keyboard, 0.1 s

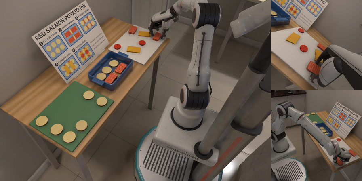R 173 876 1206, -1 100 0, -92 -1 39, 30, tips 21 30 176, 22 103 178, 9 62 106, -14 57 93, -30 56 84. Base. Camera 909, 2 77 63, 100 -3 0

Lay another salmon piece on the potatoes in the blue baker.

> x2 thumb -1 3 0 index -1 -3 0
